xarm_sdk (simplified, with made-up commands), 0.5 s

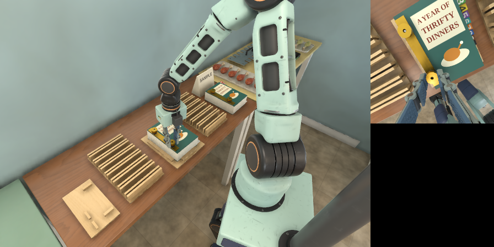R 362 -147 94, 0 -1 -100, -58 -82 0, 24. Base. Camera 122 378 744, 24 -68 -69, -93 -36 2
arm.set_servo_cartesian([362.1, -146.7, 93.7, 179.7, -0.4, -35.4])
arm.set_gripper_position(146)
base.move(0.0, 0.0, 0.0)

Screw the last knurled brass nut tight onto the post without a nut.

arm.set_servo_cartesian([363.0, -147.2, 91.7, 180.0, -0.4, -82.2])
arm.set_gripper_position(6)
base.move(0.0, -0.1, 0.0)
